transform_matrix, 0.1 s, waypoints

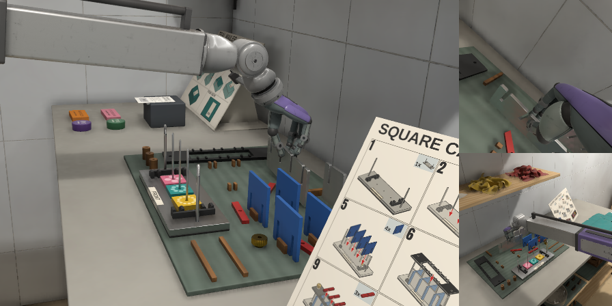R 938 -34 895, 0 0 -100, 100 -7 0, 1, tips 15 38 122, 21 54 121, 5 53 123, -12 52 119, -28 49 106. Base. Camera 359 -900 1229, 43 84 -32, 90 -44 4
matrix: 0.066 0.998 0.001 0.938 0.998 -0.066 0.000 -0.034 0.000 0.001 -1.000 0.895; gripper: 0.001; thumb: 0.015 0.038 0.122; index: 0.021 0.054 0.121; middle: 0.005 0.053 0.123; ring: -0.012 0.052 0.119; little: -0.028 0.049 0.106
base: 0.000 0.000 0.000

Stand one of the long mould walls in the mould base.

matrix: 0.072 0.997 0.004 0.937 0.997 -0.072 0.000 -0.033 0.001 0.004 -1.000 0.914; gripper: 0.000; thumb: 0.018 0.059 0.112; index: 0.020 0.043 0.117; middle: 0.005 0.045 0.119; ring: -0.012 0.051 0.118
base: -0.001 0.000 0.000
